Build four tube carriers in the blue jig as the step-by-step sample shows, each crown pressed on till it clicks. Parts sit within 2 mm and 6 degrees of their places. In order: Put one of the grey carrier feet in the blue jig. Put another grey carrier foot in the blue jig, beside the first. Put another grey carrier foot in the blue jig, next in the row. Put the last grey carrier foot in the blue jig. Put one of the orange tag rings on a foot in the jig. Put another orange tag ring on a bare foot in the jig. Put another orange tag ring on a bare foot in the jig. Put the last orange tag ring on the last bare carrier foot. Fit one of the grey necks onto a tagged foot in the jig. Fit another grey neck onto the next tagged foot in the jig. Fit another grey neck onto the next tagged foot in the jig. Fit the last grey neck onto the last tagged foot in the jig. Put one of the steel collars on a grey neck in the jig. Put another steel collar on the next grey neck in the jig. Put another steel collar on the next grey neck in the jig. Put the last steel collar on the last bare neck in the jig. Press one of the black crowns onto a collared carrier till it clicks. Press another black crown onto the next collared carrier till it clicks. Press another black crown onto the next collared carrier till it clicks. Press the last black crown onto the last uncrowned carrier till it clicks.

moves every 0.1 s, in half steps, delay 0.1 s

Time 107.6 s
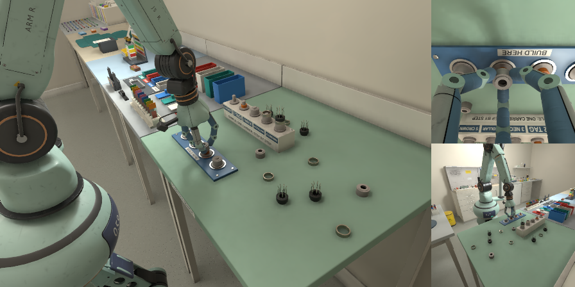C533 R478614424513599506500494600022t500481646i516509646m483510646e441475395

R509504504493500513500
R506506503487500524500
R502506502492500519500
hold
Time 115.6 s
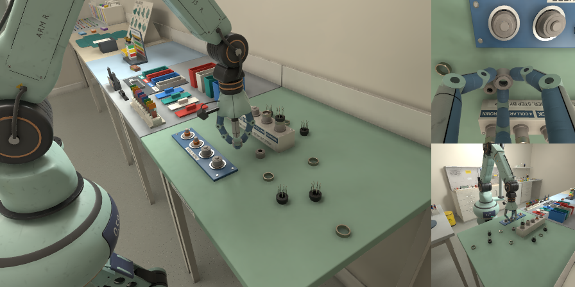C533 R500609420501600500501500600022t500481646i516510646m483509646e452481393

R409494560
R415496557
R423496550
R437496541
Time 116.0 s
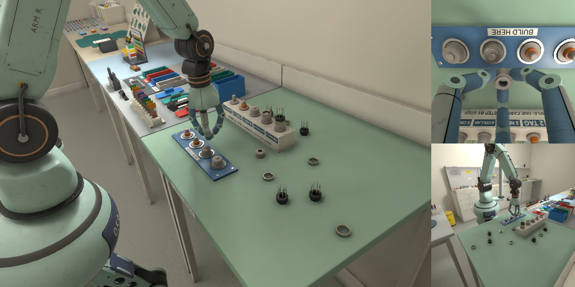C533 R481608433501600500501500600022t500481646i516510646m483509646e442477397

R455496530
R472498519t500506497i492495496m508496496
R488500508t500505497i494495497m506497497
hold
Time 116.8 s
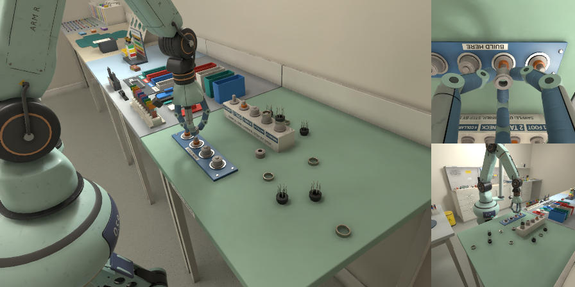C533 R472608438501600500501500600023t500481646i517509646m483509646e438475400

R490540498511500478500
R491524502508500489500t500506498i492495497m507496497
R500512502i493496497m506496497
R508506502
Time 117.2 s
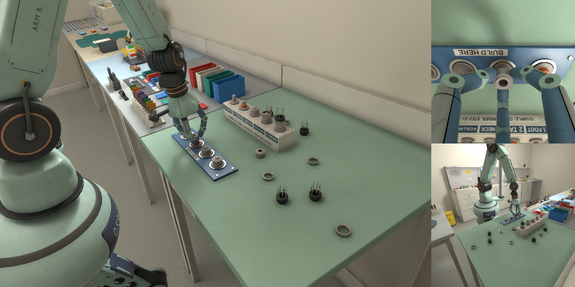C533 R471615438512599506500494600023t500481646i517510646m483510646e438476402

R510504502495500507500
R508504502488500520500
R506504503489500522500
R500506502
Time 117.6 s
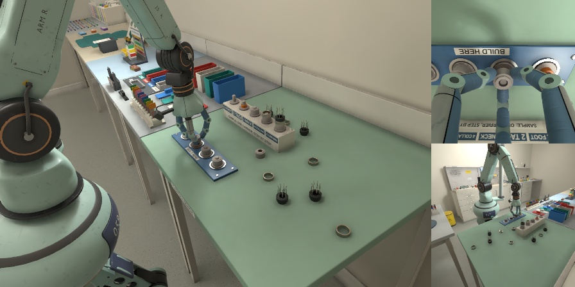C533 R472616439503600501501499600022t500481646i517510646m483509646e441478403

R498504500499500504500
hold
R500500500
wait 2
R500506500
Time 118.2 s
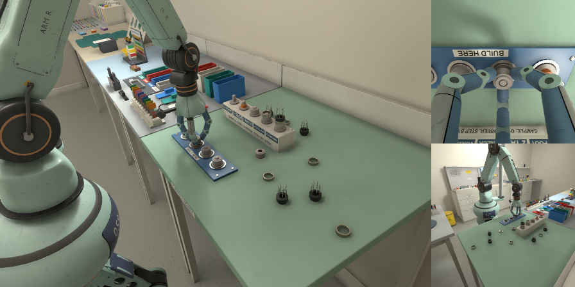C533 R472616439500600500501500600022t500481646i517510646m483509646e443480404

R500510500t500504498i495497497m504497498
R500508500t500501499i498499499m502499499
Rt500499500i501501500m499501500
Rt500497500i503502500m497502500
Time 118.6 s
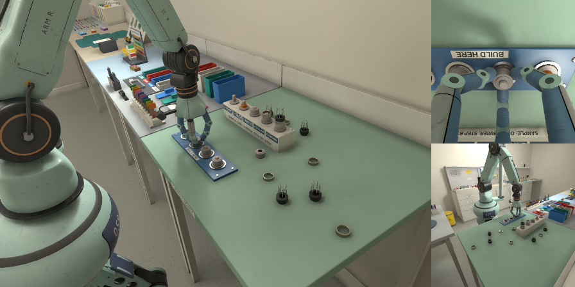C533 R472618439500600500501500600023t500481646i517510646m483509646e444480405

Rt500495500i505502500m496503500
Ri504502500
Ri504502500
Rt500498501m498501501
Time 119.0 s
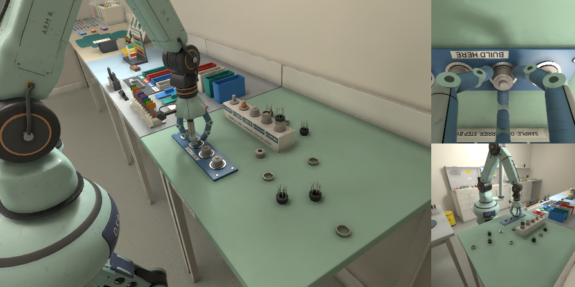C533 R472618439500600500501500600033t500476646i521512646m479512646e444481405

R500498500500502500500
R500484500500514500500
R502466498500526500500
R513450494500532500500
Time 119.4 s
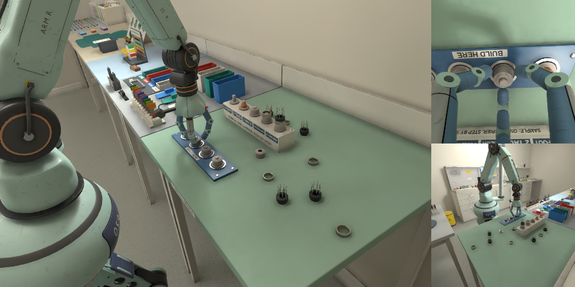C533 R472615439500600500508500600036t500474647i523513646m477513647e443480404

R531442488500534500500
R560456475500534500500
R584478466500534500500
R596498460500534500500
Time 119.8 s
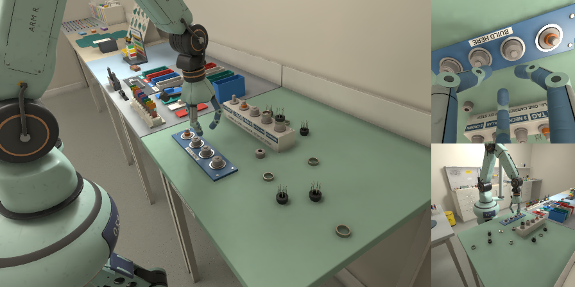C533 R481605435500600500533500594036t500474647i523513646m477513647e440476398

R596510460500534500500
R593520461498534500500
R591526461498534500500
R584528466500534498500
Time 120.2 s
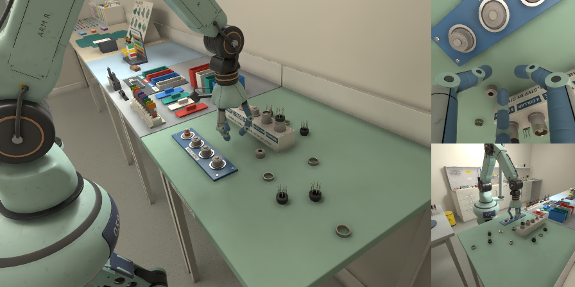C533 R502608426499600500557501582036t500474647i523513646m477513647e450481396

R569526471500532498500
R553522478500534498500
R538516485500532498500
R518508491498518498500
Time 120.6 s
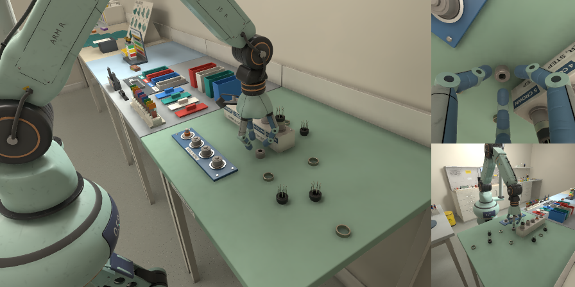C533 R516613420499600500576500565036t500474647i523513646m477513647e460488395

R505502497498506500500
hold
hold
R500518500
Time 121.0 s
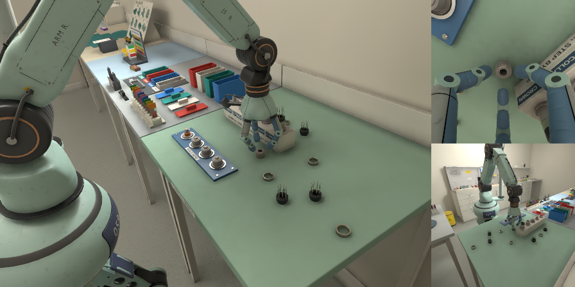C533 R518613419500600500579501561036t500474647i523513646m477513647e462490395

R502536500
R502536500
R500524500
R500512500
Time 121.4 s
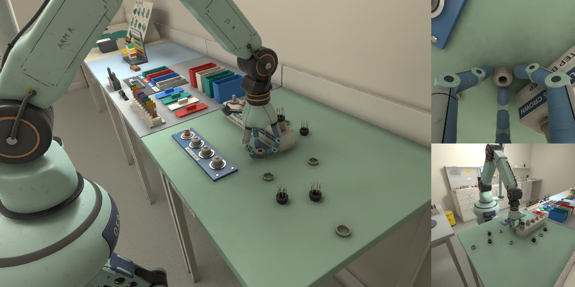C533 R518620419499600500579501561036t500474647i523513646m477513647e465493396

hold
R500500500
Rt500506500i497498501m504498500
hold
Rt500506500i496498500m505498500
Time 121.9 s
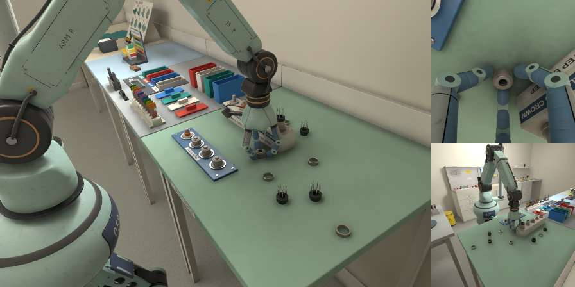C533 R518621419500600500579500561033t500477647i522513647m479512647e465494397

Rt500506500i495497500m505497500
Rt500506500i495497500m504497500
Rt500503500i495497500m502498500
Rt500503498i496498498m504498498
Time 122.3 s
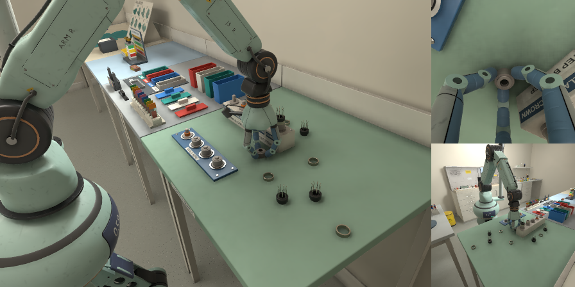C533 R518621419500600500579500561024t500482648i518511648m482511647e465494397

Rt500506497i493496496m508495496
Rt500510495i489493493m512493493
Rm512493494
R500498500
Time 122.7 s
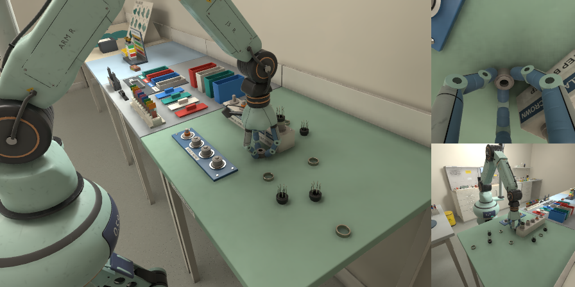C533 R518621419500600500579500561022t500483647i517510646m483510646e465494397

R500486500500494500500
R498472502500486500500i489494495
R486458507500478498500
R470448519500470500500
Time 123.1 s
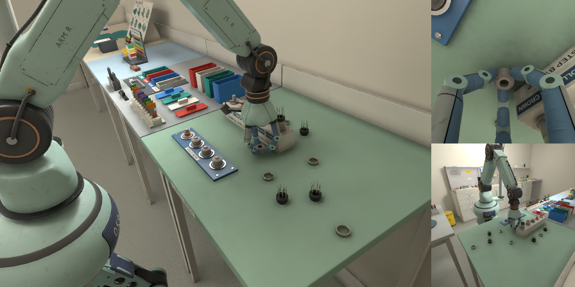C533 R518616420500600500575500567022t500483647i517510646m483510646e464492396

R444450534500466500500
R426460547500464500500
R414474554500464502500
R410484556500466502500
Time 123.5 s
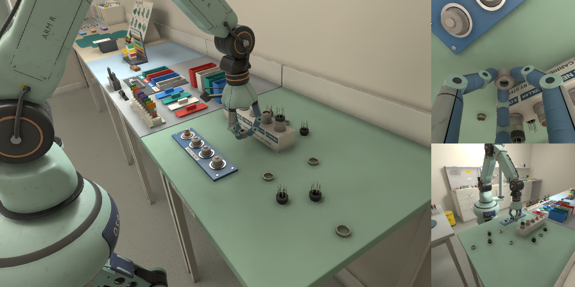C533 R504607428501600500555500584022t500483647i517510646m483510646e453483396

R410494556500466500500
R407498557500464502500
R407502557502464502500
R412506554502466502500
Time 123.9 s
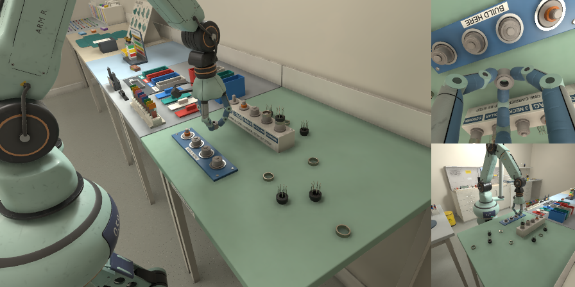C533 R484605440501600499531500595022t500483647i517510646m483510646e444478400

R419508549500466502500
R430510543500468500500
R446508534502474500500
R463506523502484502500
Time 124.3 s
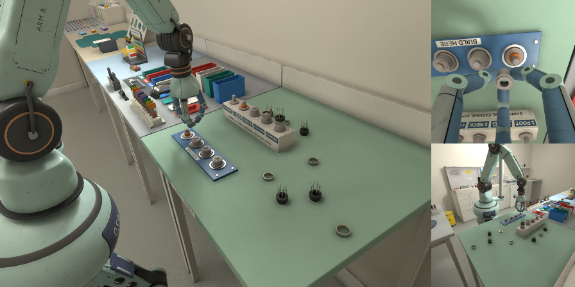C533 R468607451501600500506500600022t500483647i517510646m483510646e437477405

R480504510500492502500
hold
R500500500
R502500500502500500500
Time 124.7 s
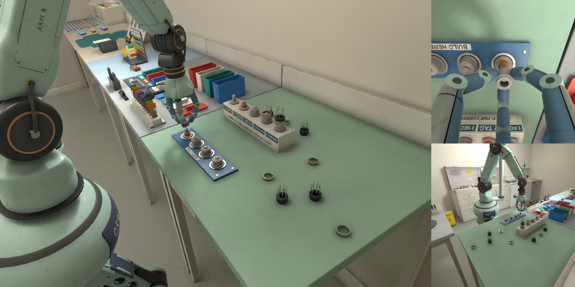C533 R464608453500600500501500600022t500483647i517510646m483510646e436477407

hold
hold
R497522495505500485500
R493542493511500474500
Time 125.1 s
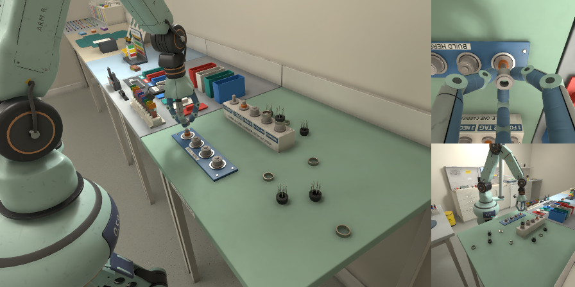C533 R464608453502600501501499600022t500483647i517510646m483510646e436477407

R489536496510500482500
R494518501505500495500
R504508503
R510504502498500502500
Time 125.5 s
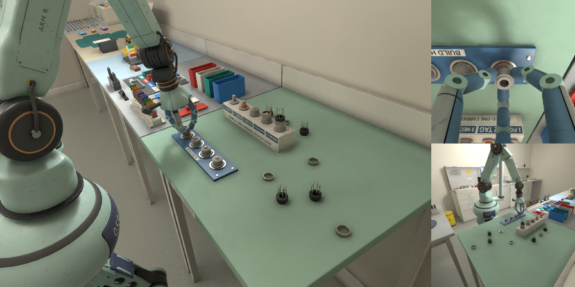C533 R463615452512599506500494600022t500483647i517510646m483510646e435478409

R510504502491500513500
R506504503489500524500
R502506502492500519500
R500504500496500507500
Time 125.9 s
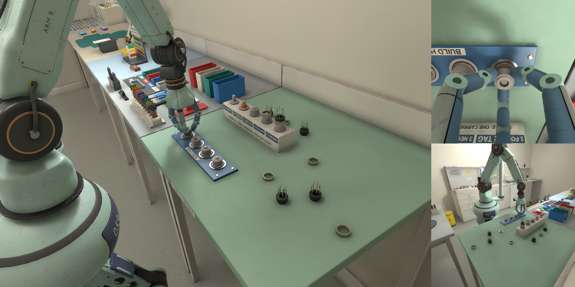C533 R465616453501600501501499600022t500483647i517510646m483510646e439481411

R498502500
hold
hold
R500500500
hold
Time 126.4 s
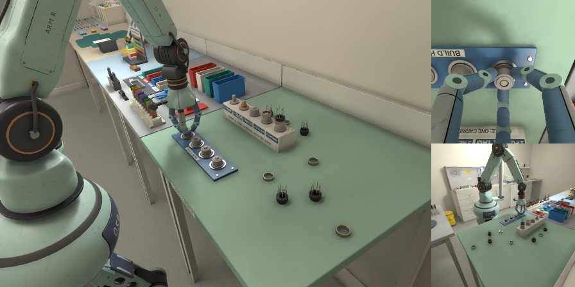C533 R464616453500600500501500600022t500483647i517510646m483510646e440482411

R500506500
R500512500t500507497i492496497m508495496
Rt500502499i497499499m503498499
Rt500499500i501500500m499501500
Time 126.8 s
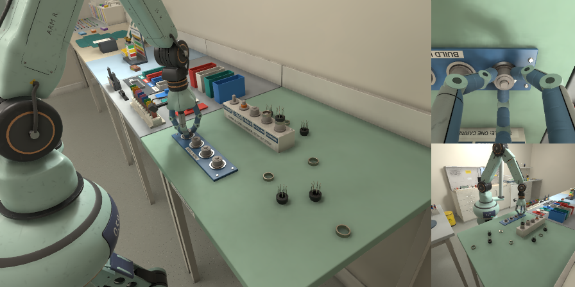C533 R464618453500600500500500600022t500483647i518510646m483510646e440482412

Rt500497500i503501500m497502500
Rt500495500i504502500m496502500
Rt500491500i506504500m494503500
Rt500493500i504502500m496502500
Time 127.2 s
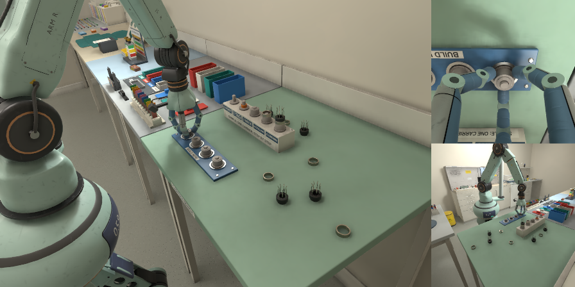C533 R464618453500600500501500600029t500479647i521512647m480512647e440482412

Rt500496500i501501500m498501500
R500498500
R500484500
R502468498
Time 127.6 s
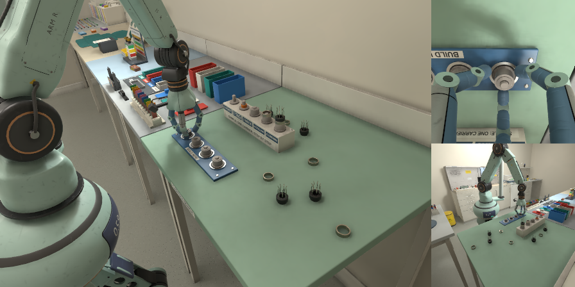C533 R464617452500600500501500600037t500473647i523513647m477513647e440482412

R508450491
R518438479
R539444459
R556458442
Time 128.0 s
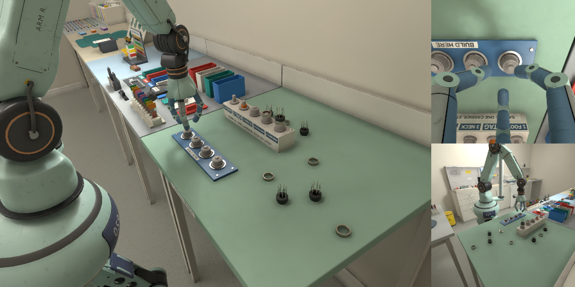C533 R467606449500600500500500600037t500473647i523513647m477513647e437477405

R566478432
R571494428
R571506428
R569512428
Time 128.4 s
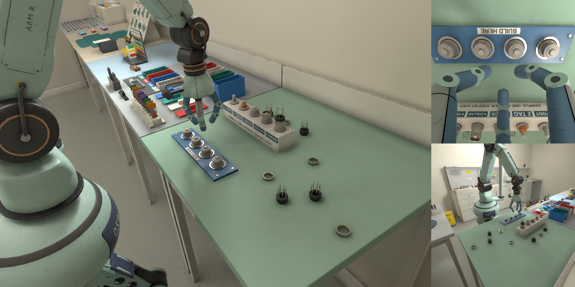C533 R482602434499600500501500600037t500473647i523513647m477513647e438475396

R570516426
R569520428
R571524428
R569526430
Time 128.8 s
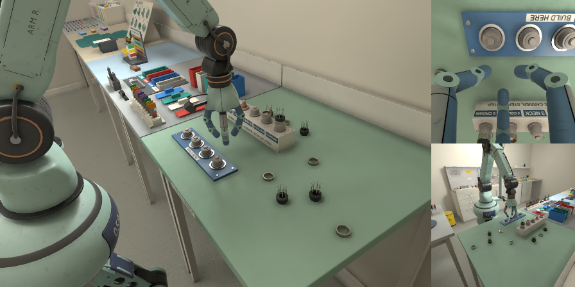C533 R497606418499600501501499600037t500473647i523513647m477513647e446477392

R567528430
R566530432
R561528439
R551526447
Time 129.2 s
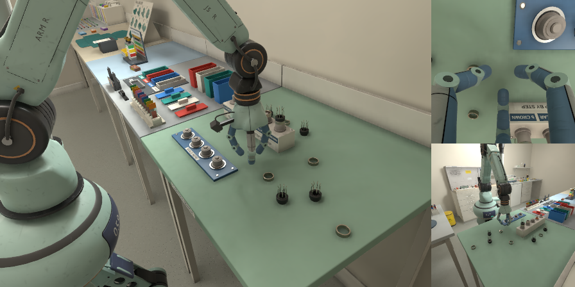C533 R512612403499600500501500600037t500473647i523513647m477513647e456483388

R538520461
R526514472
R513508484
hold
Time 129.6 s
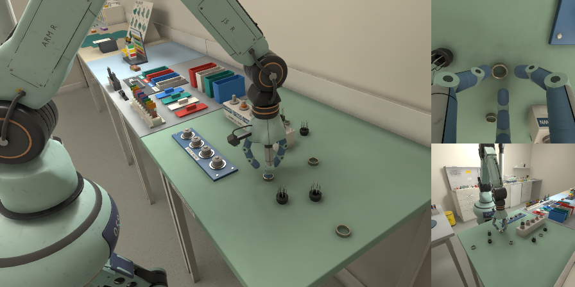C533 R519616395499600500501500600037t500473647i523513647m477513647e463488384

hold
hold
R502516498
R502532498
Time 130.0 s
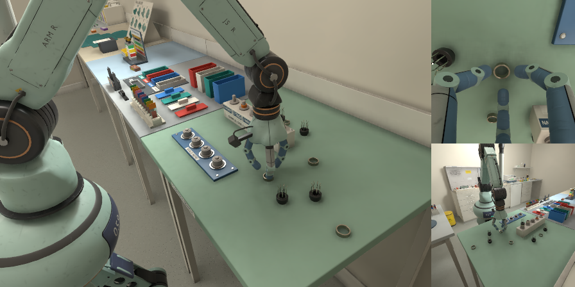C533 R519616395500600500501500600037t500473647i523513647m477513647e463488384

R502530498
R500518498
hold
R500504500t500505500i496497500m504497500
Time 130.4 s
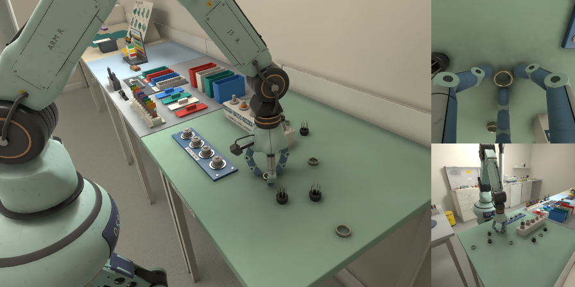C533 R520621395500600500501500600037t500473647i523513646m477514646e467491385

hold
Rt500505500
Rt500505500i496498500m504498500
Rt500505500i496498500m504498500
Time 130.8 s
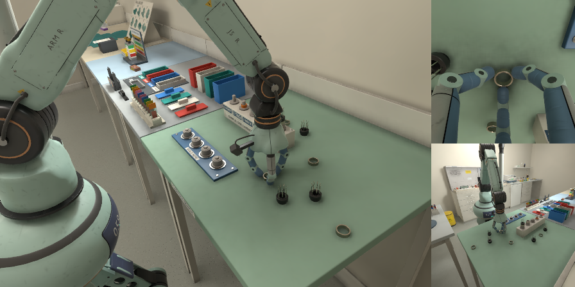C533 R520621394500600500501500600028t500478647i519511646m481511646e467491385

Rt500505500i496498500m504498500
Rt500501499i499499499m501499499
Rt500504498i495497497m505497497
R500502502t500506497i491495496m509495496
R498492502i492495496m508495496
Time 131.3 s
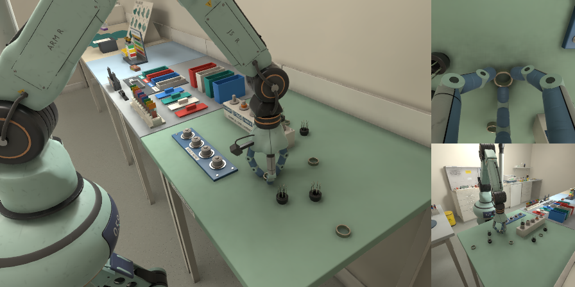C533 R520621394500600500501500600024t500480646i517510646m483510646e467491385

R495480503m507496497
R480472510
R462468519
R441468529
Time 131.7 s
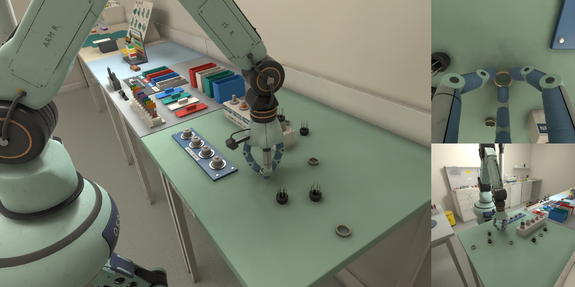C533 R517617396500600500501500600023t500480646i517510646m483509646e464489385

R428472537
R423476540
R423480538
R428484535
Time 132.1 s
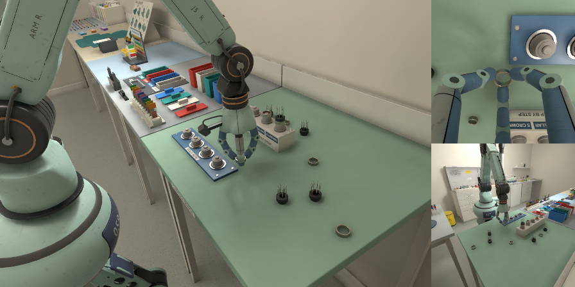C533 R501611404500600500501500600023t500480646i517510646m483509646e453480387

R439488531
R453490523
R466494516
R482498509
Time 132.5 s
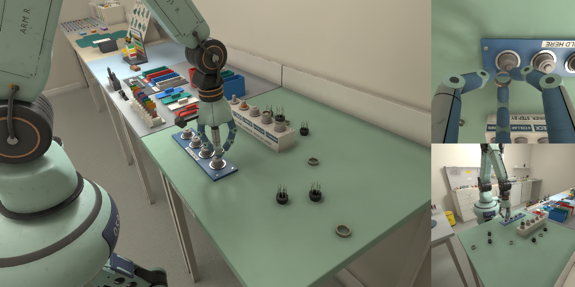C533 R489608410500600500501500600023t500480646i517510646m483509646e444475388

hold
hold
hold
R496514499507500485500
R493526496513500474500
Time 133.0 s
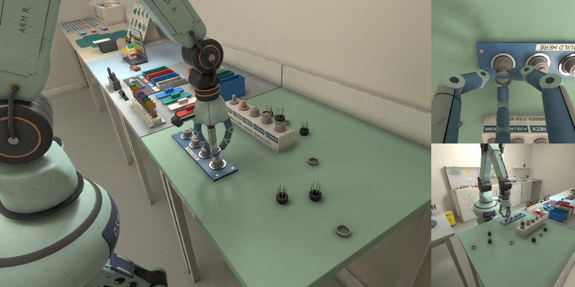C533 R487608411500600500501500600023t500480646i517510646m483509646e443475388

R493524496510500482500
R498516500
R504508503
R507502504500500502500
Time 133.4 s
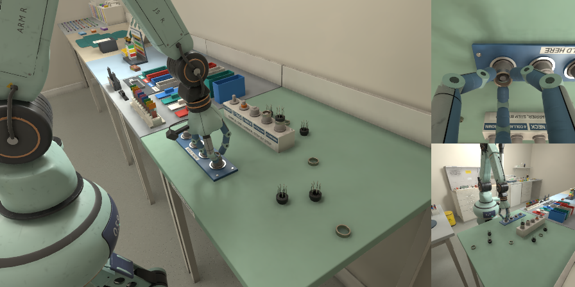C533 R487613410512599506500494600023t500480646i517510646m483509646e443475388

R507502504493500513500
R506506503487500524500
R504504503490500518500
R500502500
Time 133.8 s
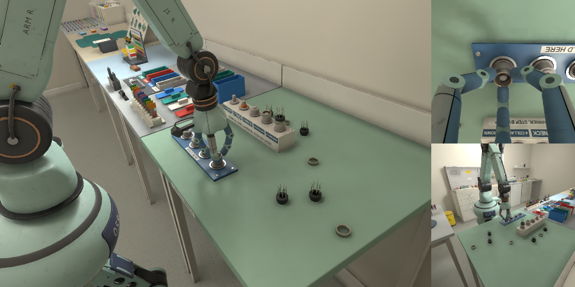C533 R488614411503600501501499600023t500480646i517510646m483509646e446477390

hold
hold
R500500500
hold
